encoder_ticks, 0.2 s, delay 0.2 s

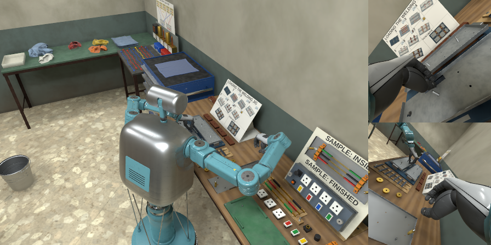R joints 100 106 -74 105 137 -72 -58, 391 -437 192, 15 21 -97, 55 79 26, 22, tips 15 29 124, 22 65 125, 4 65 125. L joints 87 51 -86 134 35 -67 65, 485 109 46, 16 -8 -98, -88 43 -17, 0, tips 14 -39 124, 21 -53 125, 4 -53 124. Torso joints 202. Base. Camera -764 -845 1198, 64 51 -57, 61 -79 -4
3185,3250,1207,3238,3610,1224,1390,22,15,29,124,22,65,125,4,65,125,3039,2625,1066,3569,2449,1291,2791,0,14,-39,124,21,-53,125,4,-53,124,202,0,0,2048

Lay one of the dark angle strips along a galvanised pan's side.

3185,3250,1208,3238,3610,1224,1390,22,15,29,124,22,66,125,4,65,125,3037,2625,1064,3568,2447,1293,2790,15,14,-31,124,21,-62,125,4,-63,125,202,0,0,2048
